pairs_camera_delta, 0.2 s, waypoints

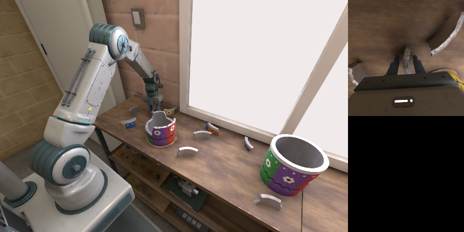R -118 -19 956, 4 86 51, 91 19 -38, 38. Camera 579, -2 -80 -60

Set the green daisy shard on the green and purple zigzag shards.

position x=+0 y=+0 z=+0 grip=-38
